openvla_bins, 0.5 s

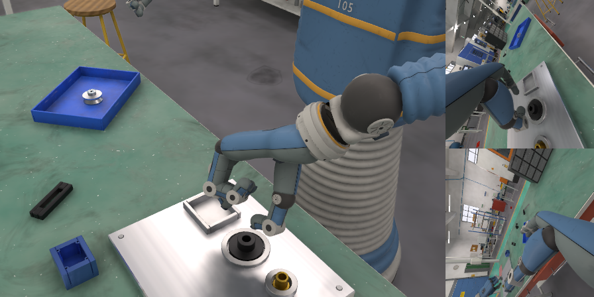R -199 -503 1307, 22 55 -81, -88 47 8, 154, tips 26 -17 196, 37 167 198, 7 168 200, -22 168 194. L 29 123 770, -30 90 32, 75 43 -49, 26, tips 29 -38 176, 30 -111 178, 11 -70 120, -19 -64 107. Camera 628, 1 -81 -59

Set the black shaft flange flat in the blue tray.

128 128 128 128 128 128 255 128 128 128 128 128 128 128 128 128 128 128 128 132 159 142 128 126 127 43 128 128 128 128 128 128 128 128 128 128 128 128
